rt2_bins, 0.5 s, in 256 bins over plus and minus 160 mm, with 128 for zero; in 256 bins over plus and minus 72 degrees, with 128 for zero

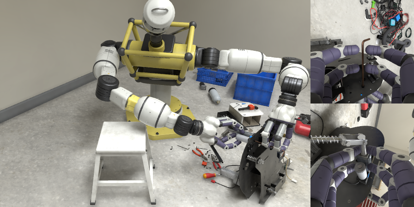R 600 532 347, -36 88 -29, -34 17 93, 12, tips 30 -15 234, 29 23 235, -29 28 234, -29 -31 234. L 745 699 375, 46 -15 -88, 69 -56 46, 14, tips 29 20 211, 29 -20 210, -29 -20 210, -29 20 210. Camera 1892 290 1221, -86 -15 -49, -18 98 2

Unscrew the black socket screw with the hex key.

0 128 128 128 128 128 128 255 128 128 128 128 128 128 128 128 128 128 128 128 129 126 132 96 81 126 237 128 128 128 128 128 128 128 128 128 128 128 128
